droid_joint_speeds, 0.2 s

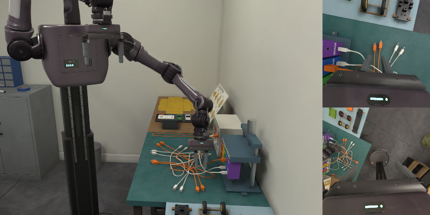R joints 162 -5 -136 92 -26 69 -162, 442 37 592, 0 0 -100, 0 -100 0, 110. L joints 18 58 -33 71 -53 -13 49, 490 441 98, 28 -14 -95, -44 -90 1, 30. Torso joints 921. Base. Camera 1366 -211 706, -85 44 -29, 45 89 0

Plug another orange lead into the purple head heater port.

[0.00, 0.00, 0.00, 0.00, 0.00, 0.00, 0.00, 0.00, 0.81, -0.69, -0.43, -0.81, -0.42, -0.63, -0.17, 0.73, 0.000, 0.000, 0.000, 0.00]
